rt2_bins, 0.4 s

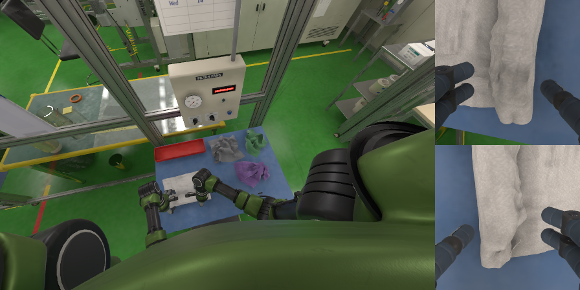R 274 61 883, 19 22 -96, 98 0 19, 65, tips 0 -41 146, 12 41 147, -12 41 147. L 275 213 882, 19 -22 -96, -98 0 -20, 65, tips 0 42 146, 12 -40 147, -12 -41 147. Base. Camera 93 -15 1823, 45 -11 -88, -23 -97 0

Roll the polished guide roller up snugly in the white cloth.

0 128 127 128 128 128 128 122 128 128 128 128 128 128 128 128 128 128 128 128 128 128 128 122 128 128 128 128 128 128 128 128 128 128 128 128
